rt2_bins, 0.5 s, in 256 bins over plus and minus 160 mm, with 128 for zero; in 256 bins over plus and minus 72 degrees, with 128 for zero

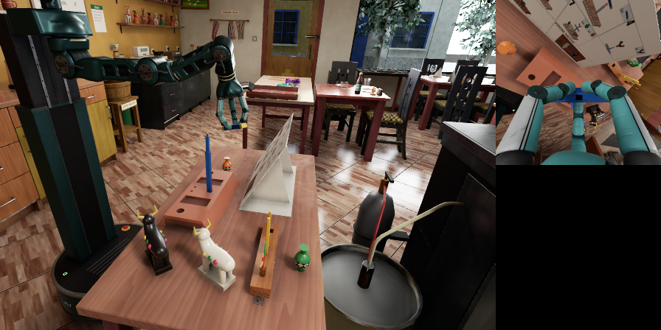R 710 83 273, 29 -17 -94, 42 -86 28, 19, tips 0 -14 151, 12 7 151, -22 13 152. Base. Camera 1106 -736 558, -35 83 -44, 92 40 3

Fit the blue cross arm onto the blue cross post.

0 112 75 156 141 146 72 248 128 127 128 128 128 128 128 128 128 128 128 128
